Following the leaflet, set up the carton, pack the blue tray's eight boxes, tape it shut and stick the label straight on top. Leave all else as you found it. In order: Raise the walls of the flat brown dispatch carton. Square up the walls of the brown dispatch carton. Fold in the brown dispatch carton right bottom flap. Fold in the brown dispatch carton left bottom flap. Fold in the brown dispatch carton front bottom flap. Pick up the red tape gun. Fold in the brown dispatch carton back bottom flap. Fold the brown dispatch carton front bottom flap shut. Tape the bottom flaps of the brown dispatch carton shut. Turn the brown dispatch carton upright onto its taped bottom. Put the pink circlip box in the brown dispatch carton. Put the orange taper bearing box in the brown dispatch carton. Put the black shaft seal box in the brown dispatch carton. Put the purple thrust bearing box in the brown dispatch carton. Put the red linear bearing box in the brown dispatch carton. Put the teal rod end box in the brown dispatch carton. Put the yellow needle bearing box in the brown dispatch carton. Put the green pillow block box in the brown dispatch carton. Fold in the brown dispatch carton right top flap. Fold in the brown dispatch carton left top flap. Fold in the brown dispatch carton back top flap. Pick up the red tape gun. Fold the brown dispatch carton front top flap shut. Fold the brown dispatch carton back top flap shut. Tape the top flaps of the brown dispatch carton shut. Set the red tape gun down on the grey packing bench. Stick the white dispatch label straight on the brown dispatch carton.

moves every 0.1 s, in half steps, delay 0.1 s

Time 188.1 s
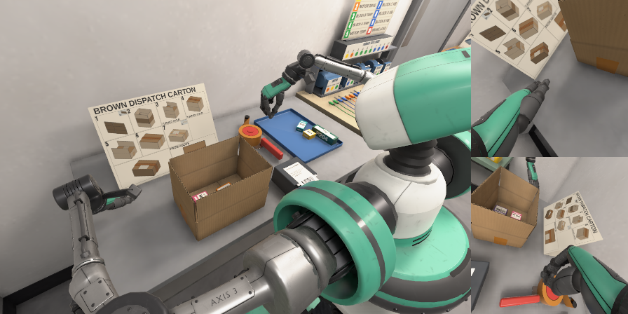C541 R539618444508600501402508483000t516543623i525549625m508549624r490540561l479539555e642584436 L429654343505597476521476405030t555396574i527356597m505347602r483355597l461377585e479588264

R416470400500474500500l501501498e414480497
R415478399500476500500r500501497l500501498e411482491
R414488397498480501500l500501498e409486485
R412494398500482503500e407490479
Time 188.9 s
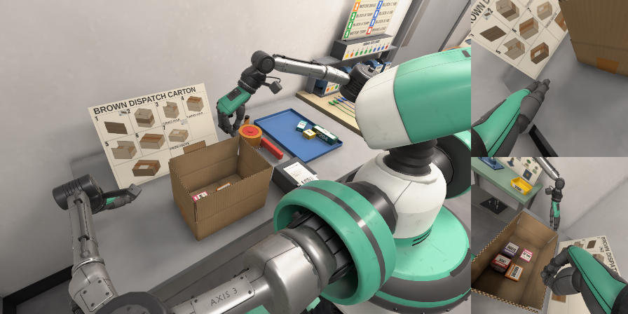C541 R503611402508600503412508454000t516543623i525549625m508549624r490542556l478542551e604577430 L429653343504597476521476405030t555396574i527356597m505347602r483355597l461377585e479588264

R415516402500484503500e409506439
R421534409500486500500e418512435
R445572436501492502500e444530458
R472606468500496503500e474548487
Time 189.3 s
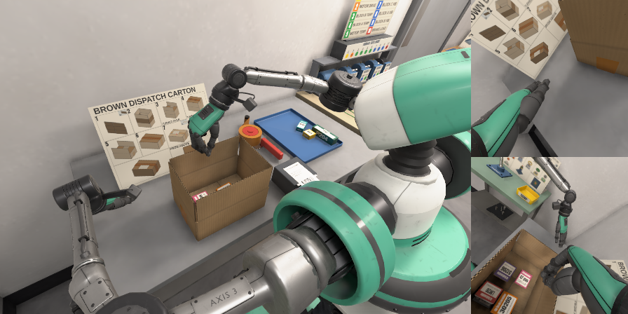C541 R486616381507600503417508444000t516543623i525549625m508549624r490543556l478542551e584578417 L429654343505597476521476405030t555396574i527356597m505347602r483355597l461377585e479588264

R492630493e498560507
R501636502e502562509
R504636502e502568506
R503632500e503582500
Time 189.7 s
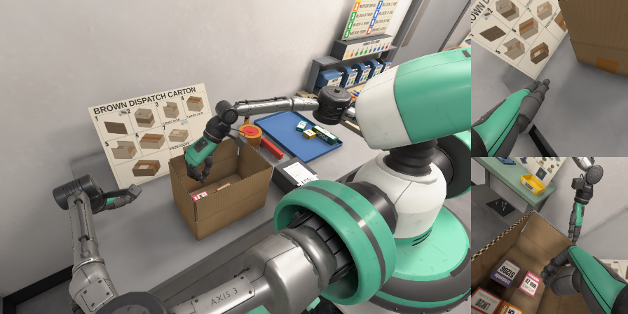C541 R484643379506600503418507444000t516543623i525549625m508549624r490543556l478542551e580589415 L429654343504597476521476405030t555396574i527356597m505347602r483355597l461377585e479588264

R500602500e501568494
R500566500
R501532502
R503516500
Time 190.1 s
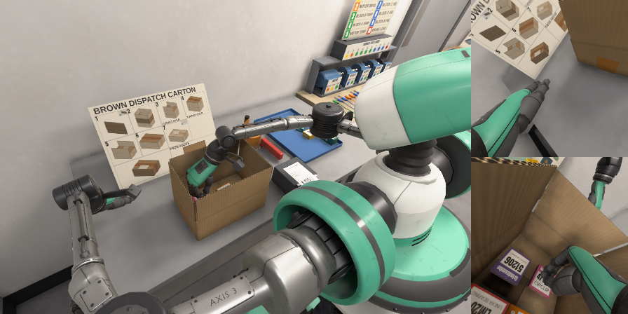C541 R484662379506600503418507444000t516543623i525549625m508549624r490543556l478542551e581602415 L429654343505597476521476405030t555396574i527356597m505347602r483355597l461377585e479588264

R500506500
R500502500
hold
hold
R500442500
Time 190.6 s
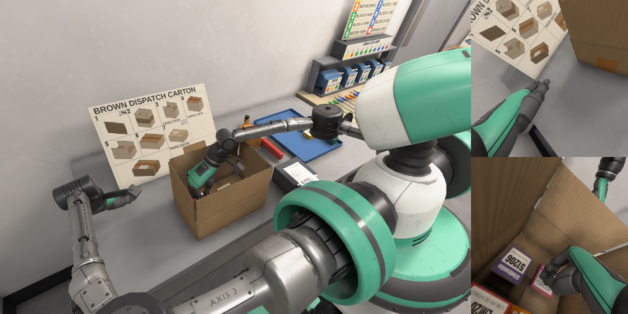C541 R484663379506600503418507444000t516543623i525549625m508549624r490543556l478542551e581603414 L429654343505597476521476405030t555396574i527356597m505347602r483355597l461377585e479588264

R500384500
R500354500e499428508
R500356500e497428500
R501358502e495424494
